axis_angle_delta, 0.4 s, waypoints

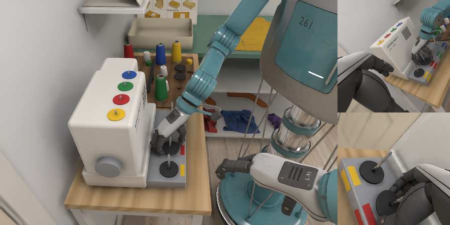R 518 -62 55, 0 0 -100, 100 4 0, 49, tips 15 14 124, 21 78 125, 4 78 125. L 496 237 254, -4 -27 -96, -52 83 -21, 96, tips 15 12 123, 21 -106 124, 4 -106 125. Base. Camera 722 368 624, -31 -68 -66, -91 42 0

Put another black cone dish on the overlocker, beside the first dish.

right position: 0.0 -0.1 0.2; rotation: -0.17 0.95 -0.27 0.1; gripper: 5.4; thumb: 0.0 -0.2 0.0; index: 0.0 0.3 0.0; middle: 0.0 0.3 0.0
left position: 0.0 0.0 0.0
